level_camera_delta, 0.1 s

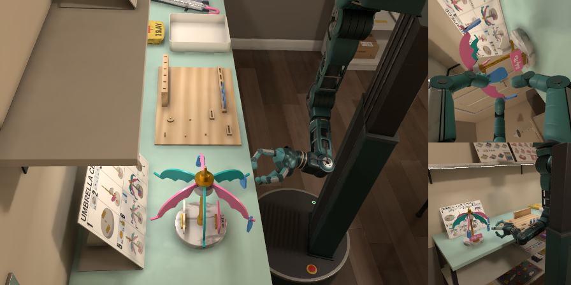R 214 1042 853, -86 13 -49, 47 57 -68, 42, tips 0 -29 136, 25 14 136, -25 15 136. Base. Camera 1183, 5 72 69, 100 -7 0

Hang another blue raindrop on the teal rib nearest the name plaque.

R500497500500500500501t500500500i500500500m500500500 B500500500
